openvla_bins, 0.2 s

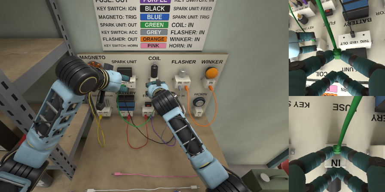R 49 -45 652, -8 -31 95, -99 9 -5, 4, tips 19 -10 129, 19 11 130, -19 5 129, -19 -4 130. L -85 -49 517, 28 -2 96, -94 -22 26, 6, tips 18 11 130, 19 -11 130, -19 -5 130, -19 5 130. Base. Head 0 41. Camera 1500, 0 -76 -66

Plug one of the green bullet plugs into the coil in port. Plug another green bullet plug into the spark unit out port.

129 125 130 143 133 139 0 128 128 128 128 128 128 128 128 128 128 128 128 128 128 128 128 128 128 1 128 128 128 128 128 128 128 128 128 128 128 128 128 128 128 128 128
